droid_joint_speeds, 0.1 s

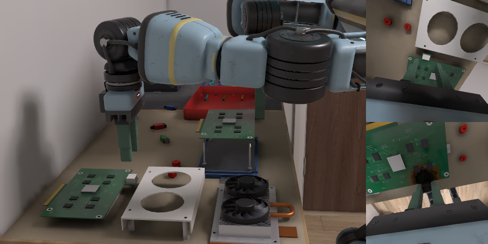R joints 129 9 -89 104 -83 90 -77, 406 37 95, 0 0 -100, -12 -99 0, 21. L joints 122 24 -82 53 85 -97 24, 674 236 87, 0 0 -100, 10 100 0, 40. Torso joints 328. Base. Camera 537 1070 409, 4 -95 -31, -100 -3 -4

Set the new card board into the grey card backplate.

[0.01, 0.58, 0.02, 0.51, 0.02, 0.04, 0.05, 0.92, -0.11, 0.06, -0.24, 0.08, 0.08, 0.33, 0.01, 0.64, -0.001, 0.000, 0.000, 0.00]
